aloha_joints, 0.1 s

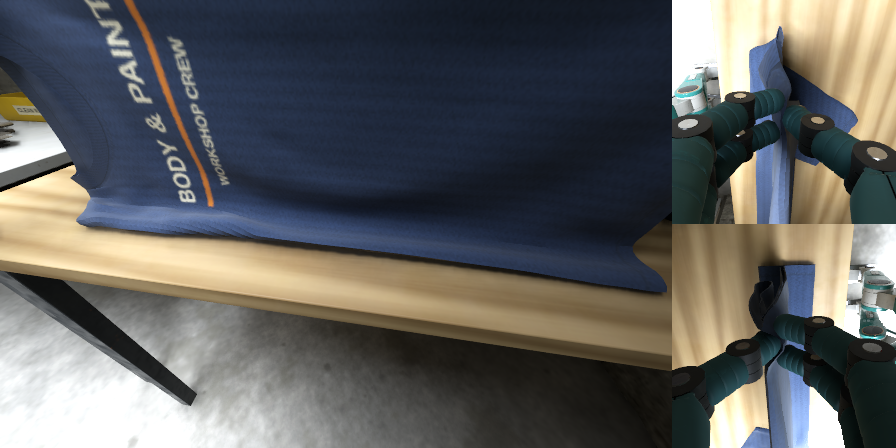R joints 110 91 -69 121 112 -96 -119, 394 -278 246, 0 0 -100, -100 7 0, 0, tips 0 -11 145, 12 2 145, -12 2 147. L joints 94 92 -54 105 -74 102 35, 446 357 248, 0 -1 -100, 100 -7 0, 0, tips 0 8 146, 12 -8 147, -12 -9 147. Torso joints 435. Base. Head 5 38. Camera 189 7 185, 79 7 -61, 9 -100 0
[1.638, 1.600, -0.948, 1.832, -1.294, 1.779, 0.611, 0.00, 0.000, 0.008, 0.146, 0.012, -0.008, 0.147, -0.012, -0.009, 0.147, 1.912, 1.593, -1.197, 2.113, 1.950, -1.669, -2.085, 0.00, 0.000, -0.011, 0.145, 0.012, 0.002, 0.145, -0.012, 0.002, 0.147, 0.435, 0.000, 0.000, 0.000, 0.085, 0.662]

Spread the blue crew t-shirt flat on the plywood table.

[1.648, 1.624, -0.934, 1.854, -1.268, 1.797, 0.620, 0.00, 0.000, -0.019, 0.130, 0.012, 0.013, 0.136, -0.012, 0.010, 0.137, 1.930, 1.607, -1.180, 2.131, 1.981, -1.691, -2.068, 0.00, 0.000, 0.012, 0.132, 0.012, -0.014, 0.137, -0.012, -0.017, 0.136, 0.435, 0.000, 0.000, 0.000, 0.082, 0.662]
